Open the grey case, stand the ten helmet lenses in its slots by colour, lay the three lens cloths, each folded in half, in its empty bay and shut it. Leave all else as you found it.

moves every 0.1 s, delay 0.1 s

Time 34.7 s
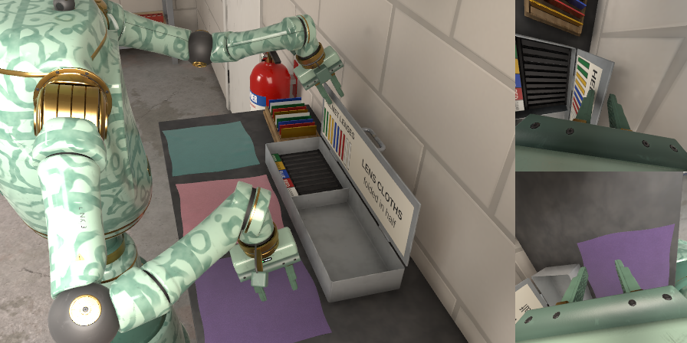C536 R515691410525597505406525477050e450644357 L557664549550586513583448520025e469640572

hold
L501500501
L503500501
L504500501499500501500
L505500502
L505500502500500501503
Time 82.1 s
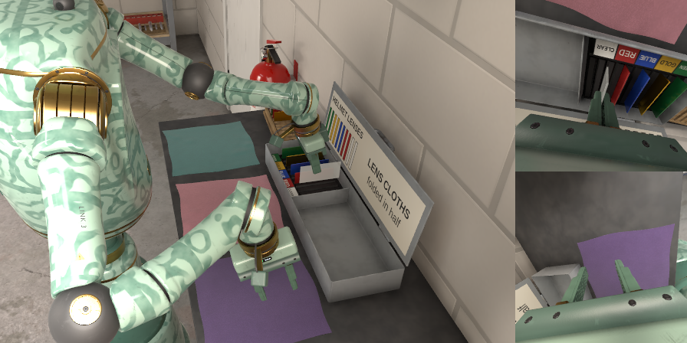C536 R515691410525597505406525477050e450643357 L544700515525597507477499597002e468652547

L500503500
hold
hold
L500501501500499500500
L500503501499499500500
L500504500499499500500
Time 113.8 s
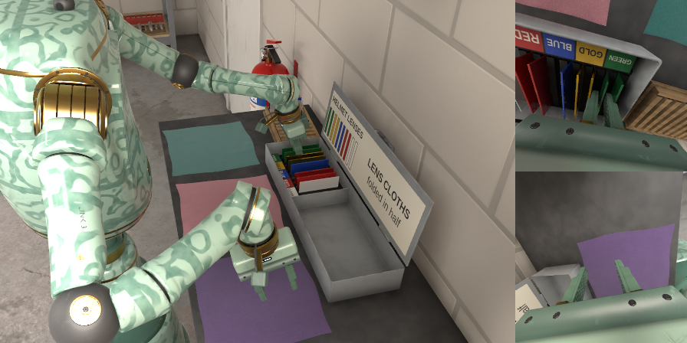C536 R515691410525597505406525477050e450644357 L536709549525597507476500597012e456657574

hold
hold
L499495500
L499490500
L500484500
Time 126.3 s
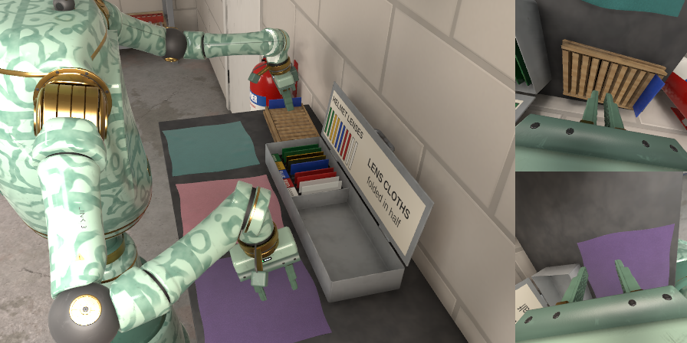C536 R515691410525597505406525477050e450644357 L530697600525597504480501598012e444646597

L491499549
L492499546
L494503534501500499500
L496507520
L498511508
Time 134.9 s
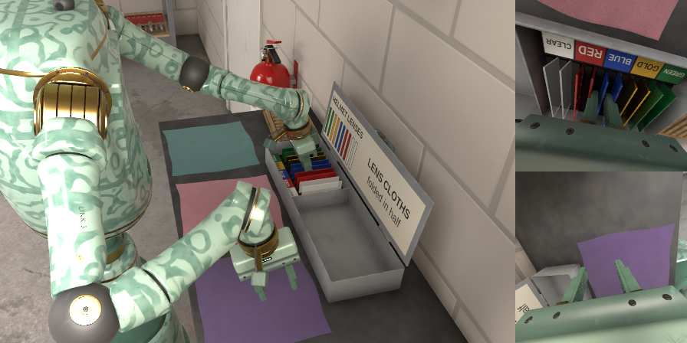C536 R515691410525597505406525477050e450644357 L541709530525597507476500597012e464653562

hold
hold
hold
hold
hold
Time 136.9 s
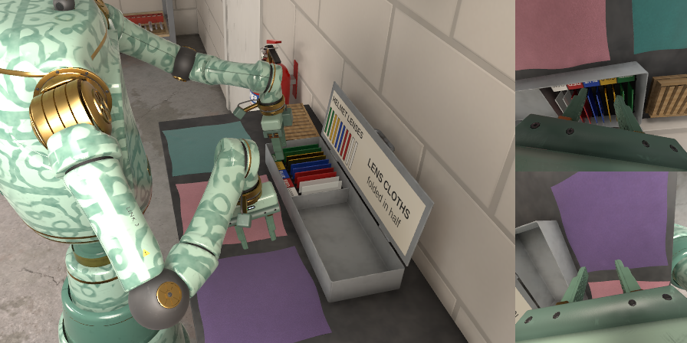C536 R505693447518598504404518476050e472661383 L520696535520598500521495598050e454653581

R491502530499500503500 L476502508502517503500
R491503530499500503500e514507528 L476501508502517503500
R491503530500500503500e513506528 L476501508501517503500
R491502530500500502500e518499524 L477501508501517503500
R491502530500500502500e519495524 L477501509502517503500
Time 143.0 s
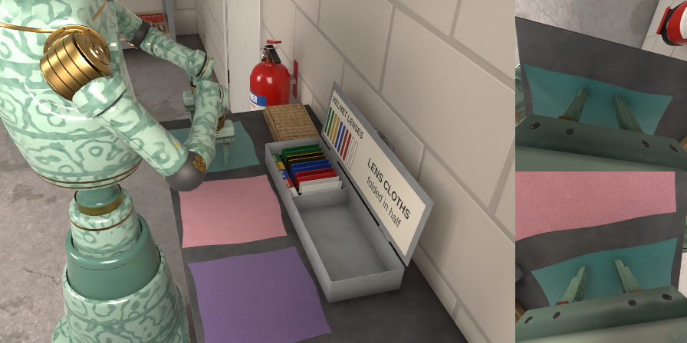C536 R475718548500600500403500476050e467671478 L464718597500600500597500524050e412658645

hold
hold
R500502500
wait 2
L500502500500500500500
R500502500500500500500 L500502500500500499500
hold
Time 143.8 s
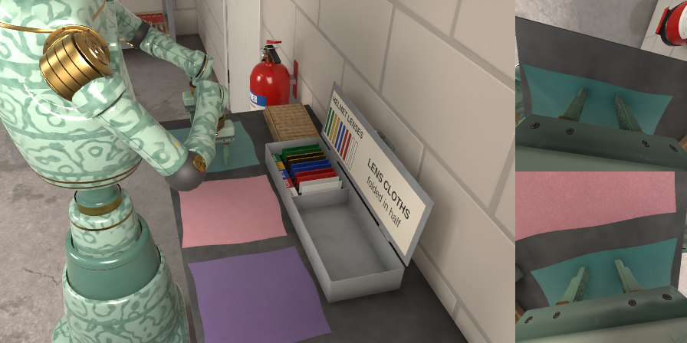C536 R475718548499600500403499476050e467671478 L464718597501600501597499524050e411658645

R500502500500500500500
hold
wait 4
R499502500500500501500
R499502500500500501495 L500502500500500500494
hold
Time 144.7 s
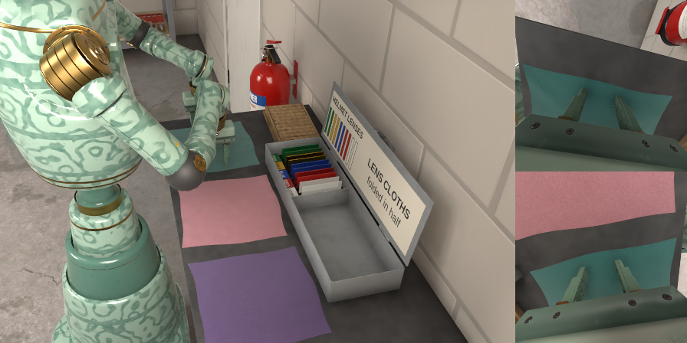C536 R475718548498600500403498476045e467671478 L464718597501600501597499524044e411658645

hold
R499502500500500500497
hold
hold
R500503500500500501497 L500502500499500500494
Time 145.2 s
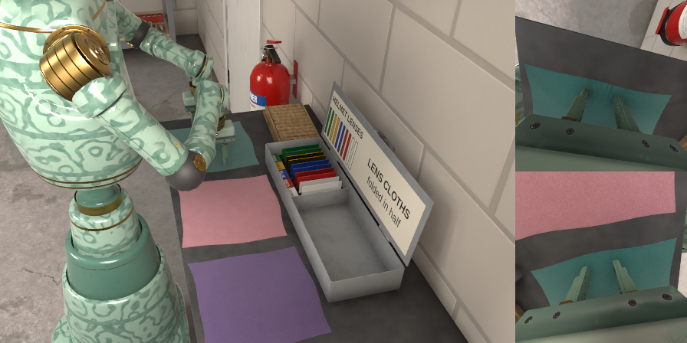C536 R475718548499600500403499476042e467671478 L464718597501600501597499524044e411658645

hold
R499502500500500500497 L500503500500500500500
R499502500500500500490
R499502500500500501496 L499502500500500500494
hold
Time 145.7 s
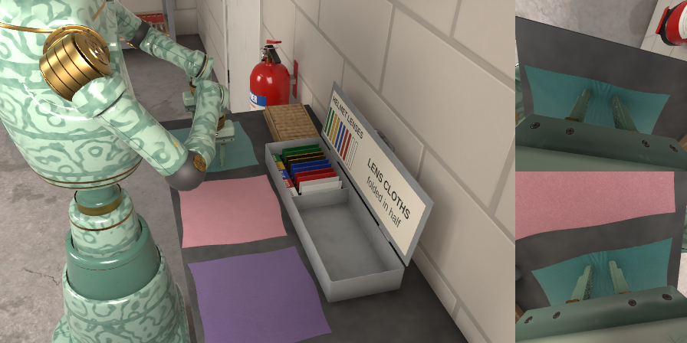C536 R475718548498600500403498476032e467671478 L464718597501600500597499524033e411658645

L500502500
hold
R500503500500501500495 L500502500500500500494
hold
R500502499 L500503500
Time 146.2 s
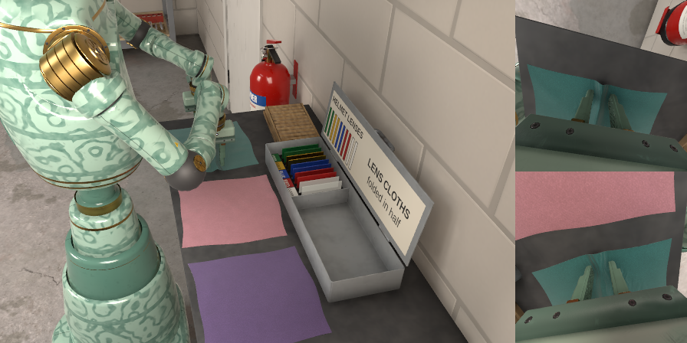C536 R475718548499600500403499476028e467671478 L464718597501600501597499524028e411658645

hold
R500502500500500500494 L500502500500500500494
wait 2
R500503500
R500503500500500501494 L500502500500500500494
R500502500
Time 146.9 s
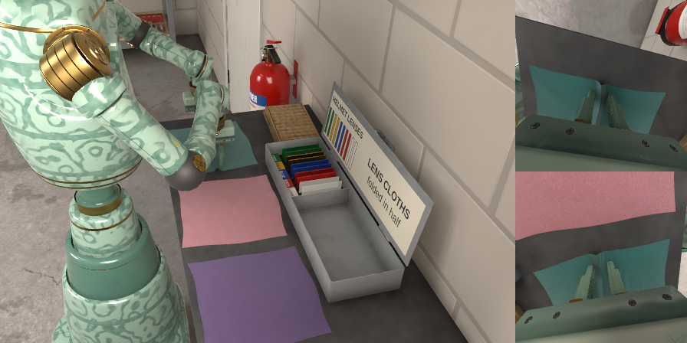C536 R475718548498600500403498476017e467671478 L464718597501600501597499524016e411658645

L500503500
hold
R499502499500500500494 L500502500499500500494
hold
R499503499
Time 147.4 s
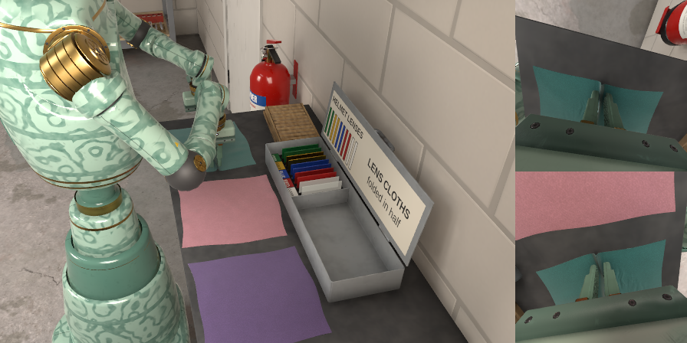C536 R475718548498600500403498476011e467671478 L464718597501600500597499524011e411658645

hold
R499503499499500500497 L499502500500500500497
L499502500500500500504
R500502500500500501497
L500503500
L500503500500500500490
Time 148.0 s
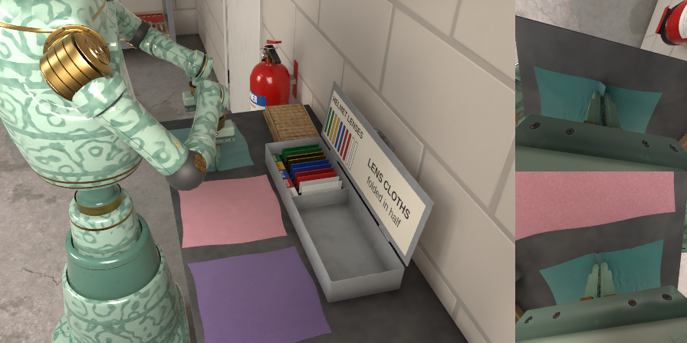C536 R475718548498600500403498476002e467671478 L464718597501600500597499524005e411658645

R500503499
L500502500
hold
hold
R500502500
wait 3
R500503499
hold
L500503500
R500502499
L500502500
hold
R500503500
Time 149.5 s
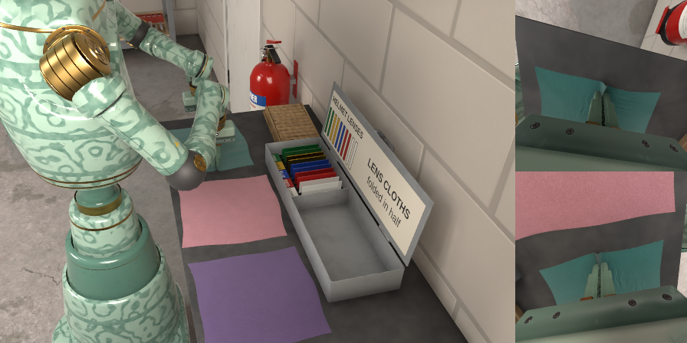C536 R475718548498600500403498476002e467671478 L464718597501600500597499524002e411658645

hold
hold
R500502499
L500503500
hold
L500502500
R500503500
hold
hold
hold
R500502499
hold
L500503500
hold
R500503500 L500502500
hold
hold
hold
R500502499
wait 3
R500503500
hold
L500503500
R500502499
L500502500
hold
R500503500
hold
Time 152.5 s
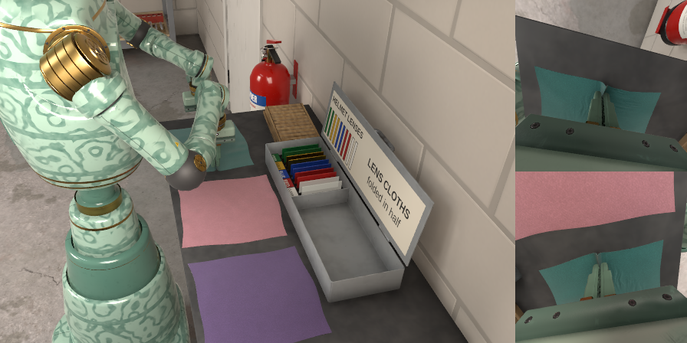C536 R475718548498600500403498476002e467671478 L464718597501600500597499524002e411658645

hold
R500502499
L500503500
hold
L500502500
R500503500
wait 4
R500499499500500499500 L500499500500500501500
R500495499500500498500 L500495500
R501488500501500498500 L500488500
R501481500501500497500 L500481501500500499500
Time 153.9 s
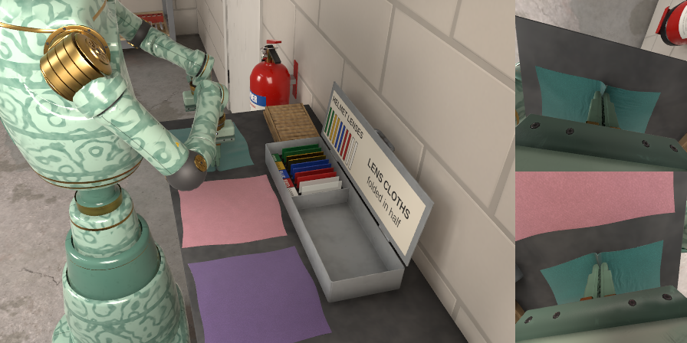C536 R475717548500600500403500476002e468670477 L465717597500600500597500524002e412657646

R501476501501500497500 L502476501500501497500
R503473501501500496500 L503473501501500496500
R505471501501500495500 L505472501502500495500
R507470502501500494500 L507471501502500494500
R510471502501500493500 L510471502502500493500
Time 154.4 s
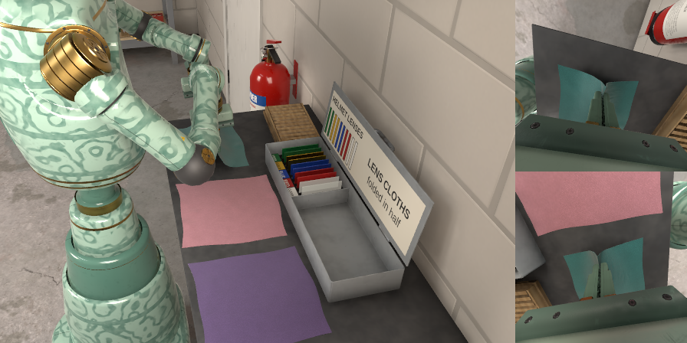C536 R477703549508600502403508476002e474665478 L466703597508600502597492524002e414651650

R512471503501500493500 L512472503501500493500
R515472504502500492500e520478503 L515473504502500493500
R516474504502500492500e520477502 L516474504502500492500
R515478503502501492500 L516477503502500492500
R514481503502500493500 L514481504502500493500
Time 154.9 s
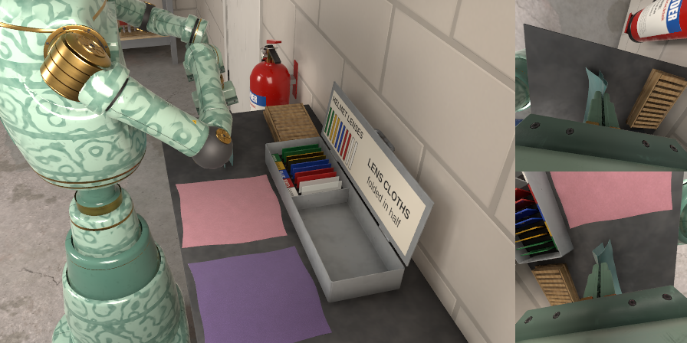C536 R485689550522597505405523477002e484654480 L474688599521598505595478523002e418646652

R510486503501500495500 L510487503501500495500
R507491502 L507492502501500497500
R503496501500500499500 L504496501501500498500
hold
L499500499
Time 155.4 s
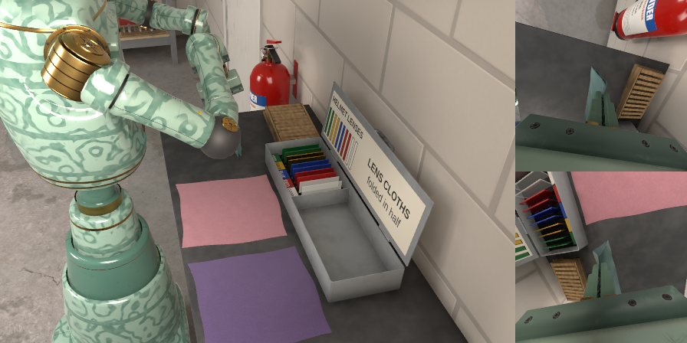C536 R489683552528596507407529477002e486651481 L478683600528596507593471523002e419645652

hold
hold
hold
hold
hold
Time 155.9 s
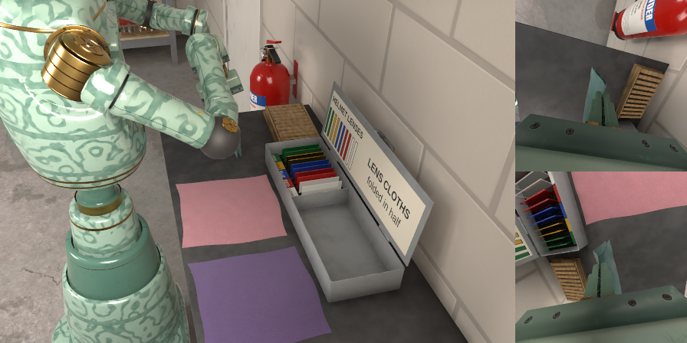C536 R489684552528596507407529477002e486651481 L478683600528596507593471523002e419645652

hold
hold
hold
hold
hold
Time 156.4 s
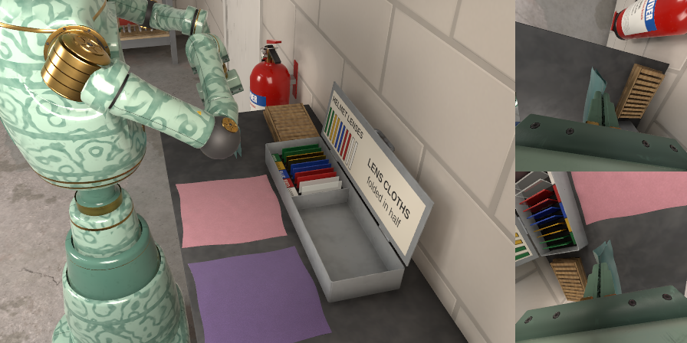C536 R489684552528596507407529477002e486651481 L478683600528596507593471523002e419645652

hold
hold
hold
hold
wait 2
B500497500
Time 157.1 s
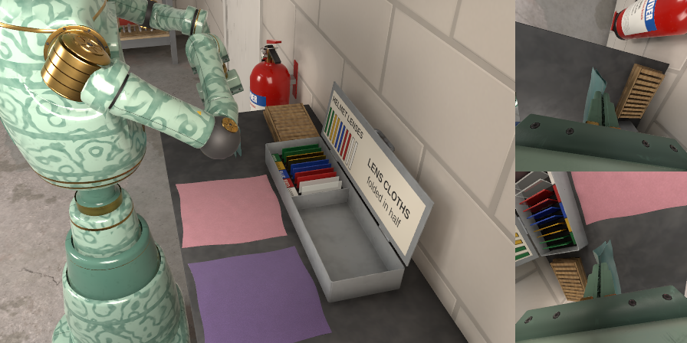C536 R489684552528596507407529477002e486651481 L478683600528596507593471523002e419645652

B500490500
L500499499 B500481500
B500471500
B500463500
B500456501
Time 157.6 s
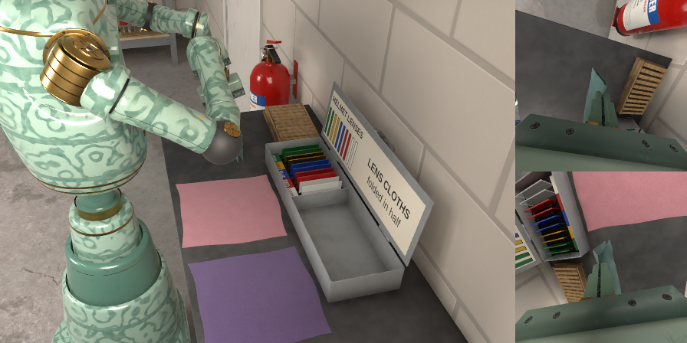C536 R491684543528596506407529477002e489651469 L480683591528596507593471523002e422645641

B500450501
B500445500
B500442500
B500441500
B500442501
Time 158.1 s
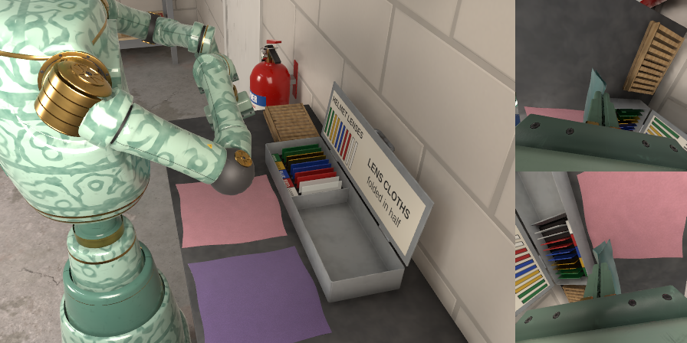C536 R498684515528596507407529477002e496651440 L487683563528596507593471523002e429645612

B500444501
B500448500
B500453500
B500460500
B500468500
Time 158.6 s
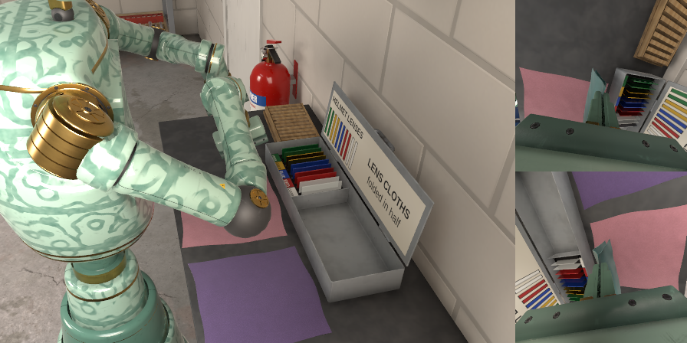C536 R505684487528596507407529477002e503651415 L494683536528596507593471523002e436645586

B500478500
B500487500
hold
hold
hold
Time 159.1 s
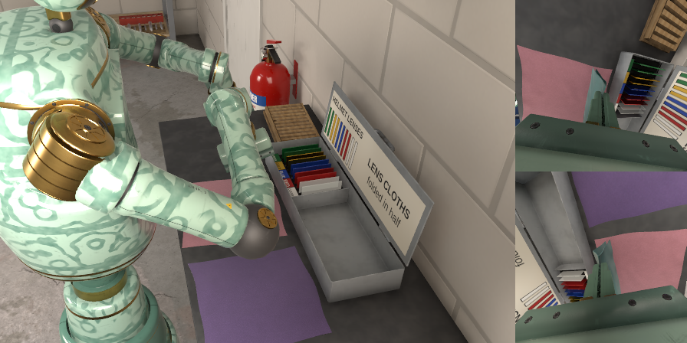C536 R507684479528596507407529477002e504651408 L496683527528596507593471523002e437645580

hold
hold
hold
hold
R507491498501500497500e507489497 L507491498501500497500
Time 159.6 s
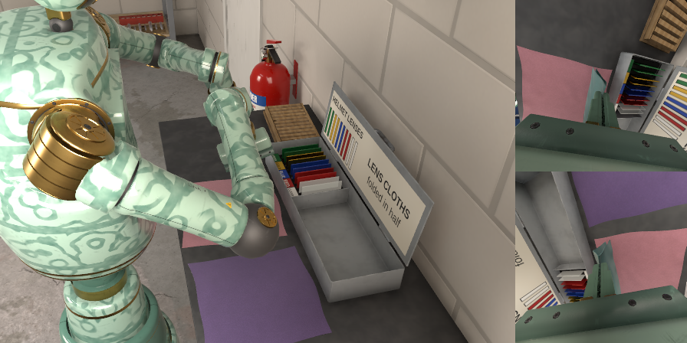C536 R507684479528596507407529477002e504651408 L496683528528596507593471523002e437645580

R516482495502500494500e514480492 L516482495501500493500
R525477490502500492500 L525478489502500492500
R531477484502500491500 L531478484502500492500
R537480478502500493500 L537480478502500492500
R541485473502500495500 L541484473502501494500
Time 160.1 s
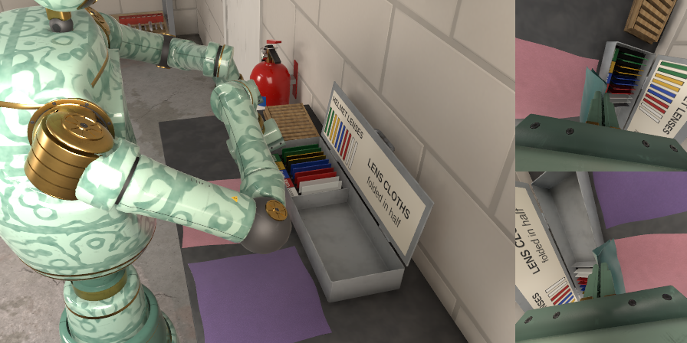C536 R518674474539591510411541478002e510644400 L508674523539592510589460522002e450643573

R545490470501500495500e496504469 L545490470501501495500
R546495471501500495500e493506472 L546495471501500495500
R538499476e494504478 L538499476
R529500482e497502485 L529500482
R524500485e498501490 L524501485
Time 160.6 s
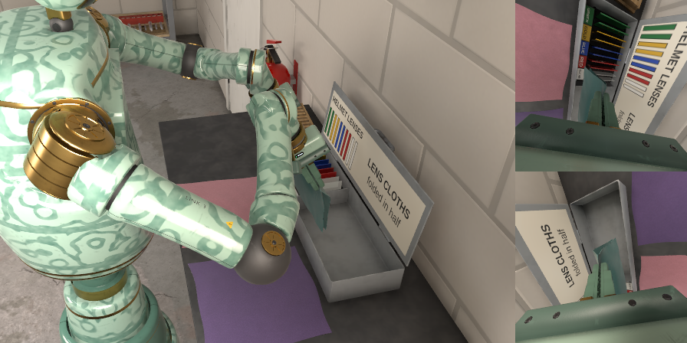C536 R541671460545588512414547479002e507645386 L530671508545589512586454521002e466644557

R525501485e496504492 L525501485
R532503481e495504492 L532503482
R539506478 L539506478
R540508478 L539508479
R536509482 L536509483
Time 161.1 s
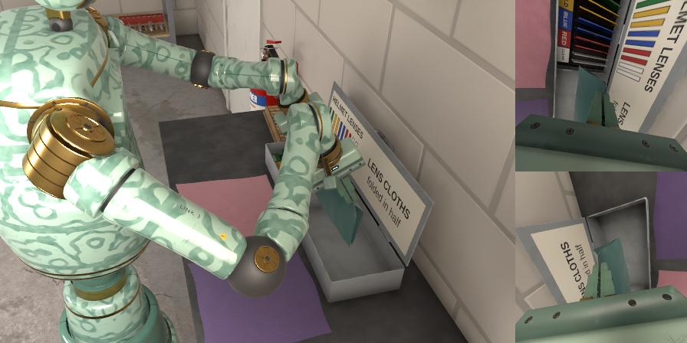C536 R558673451545589512414547479002e506646382 L547673499545589512586454521002e476642541

R529510488 L530511489
R524511493 L524513493
R519513497 L519515498
R515515500 L515516501
R510515502499500499500 L511516502
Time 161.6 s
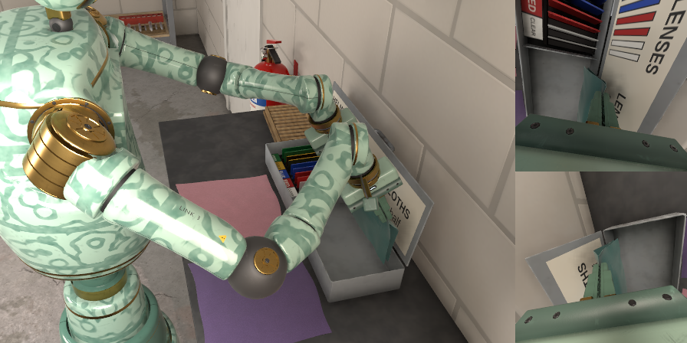C536 R572680446545588512414547479002e506646383 L562679494545589512586454521002e480640531

R506514502 L506515503
R502511502 L503513502
R501508501 L501509501500500499500
R500504500 L500504500
hold
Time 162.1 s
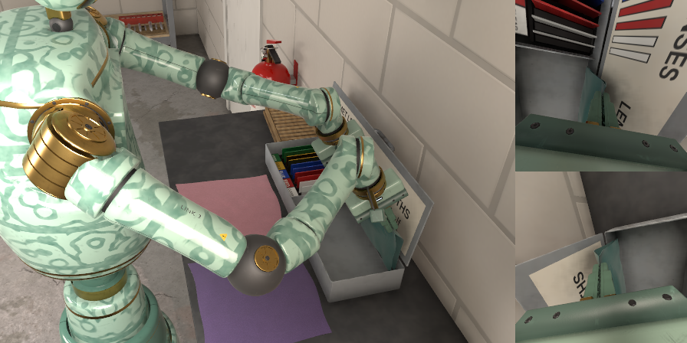C536 R575686446546588511414547479002e506648385 L564686495546588511586453521002e480641529

L499500501
hold
hold
hold
hold
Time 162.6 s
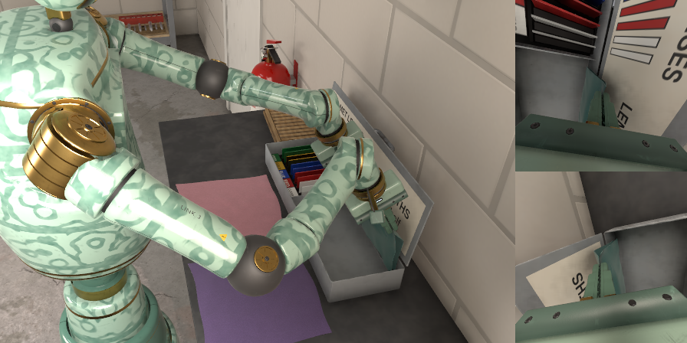C536 R575686447546588511414547479002e506648385 L564686495546588511586453521002e480641529

hold
hold
hold
hold
hold
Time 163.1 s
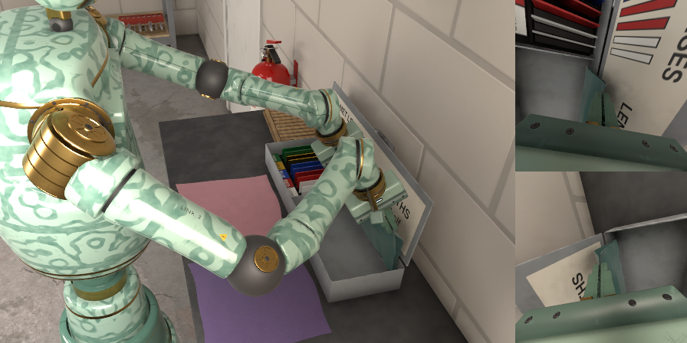C536 R575686447546588511414547479002e506648385 L564686495546588511586453521002e480641529

hold
hold
hold
hold
hold
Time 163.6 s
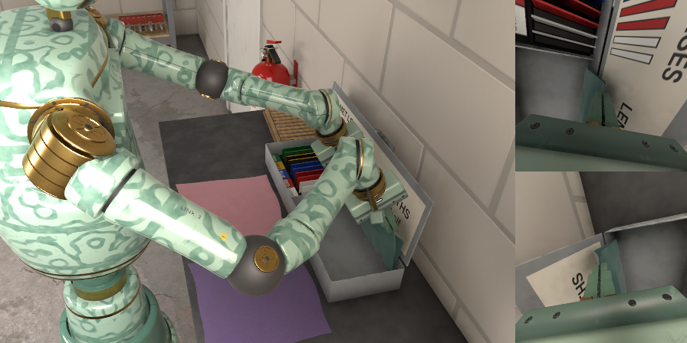C536 R575686447546588511414547479002e506648385 L564686495546588511586453521002e480641529

hold
hold
R499501500 L500500500
R499506500 L499506500
R498511499500501501500 L498511499
R496513499 L496513499500500501500
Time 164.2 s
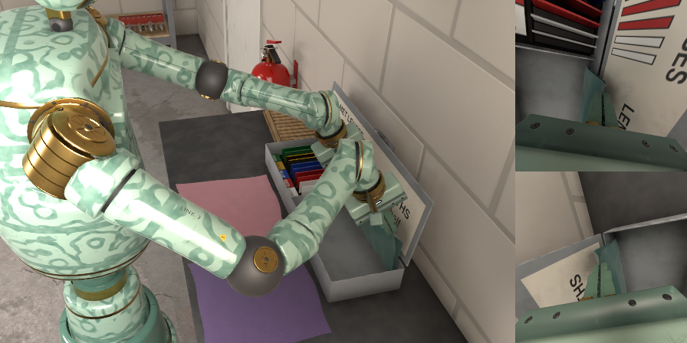C536 R575689446545588511414547479002e505649385 L564689495546588511586453521002e479642529

R493512498500500502500 L494512498499499502500
R491510497 L491510498499500503500
R489508497499500502500 L489508498499500503500
R487508497499500504500 L487508497499500504500
R485509497499500506500 L485509497499500506500
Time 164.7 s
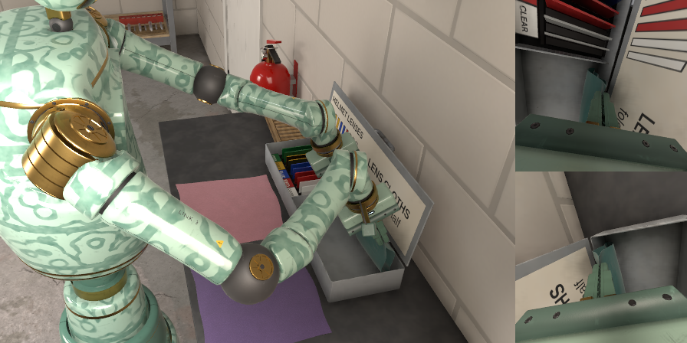C536 R570694445541591510412542479002e503651383 L559694493541591510588458522002e478645529

R484511496498500507500 L484511496499500507500
R483513496498500507500 L483513496499500507500
R483514496498500508500 L483514495498500508500
R483515496498500509500 L483514496498500508500
R483516496498500508500 L483515496498500508500
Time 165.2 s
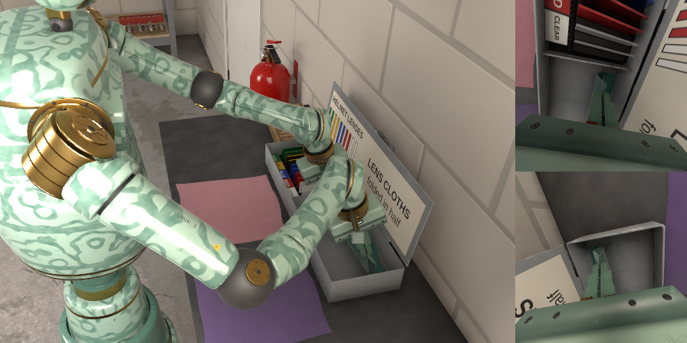C536 R561702443528596507407529478002e502653383 L551701491528596507593471523002e476648528

R483516496498500507500 L483516496498500508500
R484516496498500507500 L483516496498500507500
R485516496498500507500 L484515496498500507500
R486515496498500507500 L486515497498500507500
R487514497498500507500 L488514497498500507500
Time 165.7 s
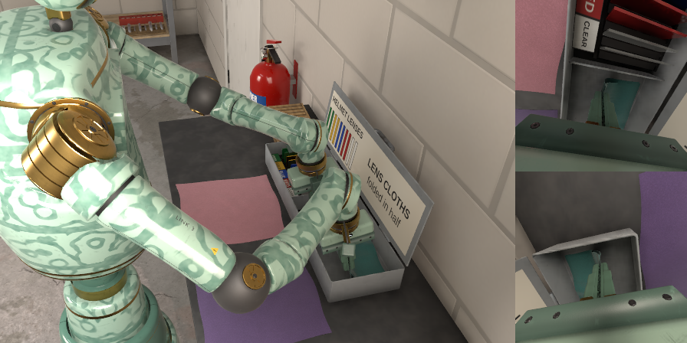C536 R553710441515599504404516477002e500655383 L542710489515599504596485524002e474652527

R489512498499500506500 L489512497499500506500
R491510498499500505500 L490509498499500504500
R494505498 L494505499499500502500
hold
hold
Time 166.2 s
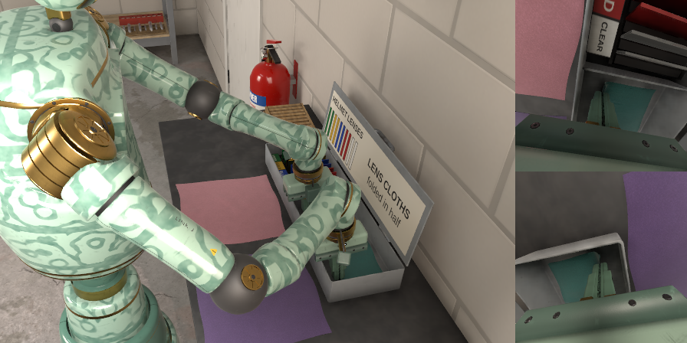C536 R549715440508600502403509476002e499656383 L539715488508600502597491524002e473653526

hold
R500500500500500500514 L499499500501500500514
hold
hold
R500499500
hold
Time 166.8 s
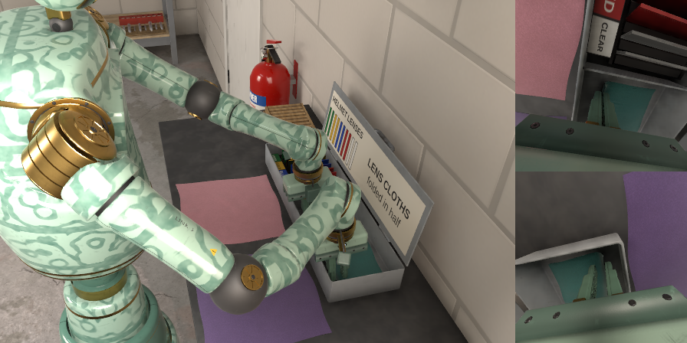C536 R549715440508600502403509476016e499656384 L538714488509600503597491524002e473653526

hold
hold
hold
R498495500500500501500 L499496499499500501500
R496491500 L497492499499501502500
R495487499500500502500 L496488499499501502500
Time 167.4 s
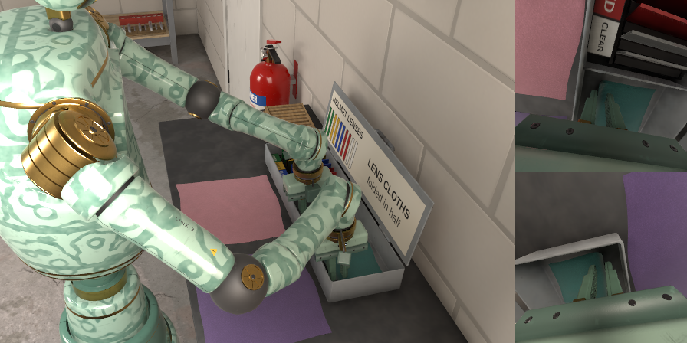C536 R549713440507600502403508476016e499656383 L538713488507600502597492524016e473653526

R495484499499500502500 L495484499499500502500
R497477499 L497477499500500502500
R498471500500500501500 L498472500
R497469499 L497470500
R494472499 L494472499
